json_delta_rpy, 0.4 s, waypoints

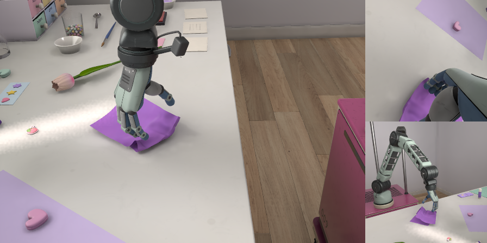R 821 110 795, -36 -40 -84, 63 56 -54, 63, tips 12 1 105, 18 77 106, 3 77 105, -10 78 102, -24 79 90. Camera 732 734 1182, 6 -84 -54, -100 -4 -4

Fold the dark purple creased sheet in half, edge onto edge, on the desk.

{"arm": {"position": {"x": -1.8, "y": -1.5, "z": -21.7}, "rotation": {"roll": 3.2, "pitch": -3.2, "yaw": -0.1}, "grip": 0.77, "thumb": {"thumb_x": 0.1, "thumb_y": 0.0, "thumb_z": -0.8}, "index": {"index_x": 0.0, "index_y": -0.2, "index_z": -0.1}, "middle": {"middle_x": 0.0, "middle_y": 0.1, "middle_z": 0.0}, "ring": {"ring_x": 0.0, "ring_y": -0.2, "ring_z": 0.0}, "little": {"little_x": 0.0, "little_y": -0.1, "little_z": 0.1}}}
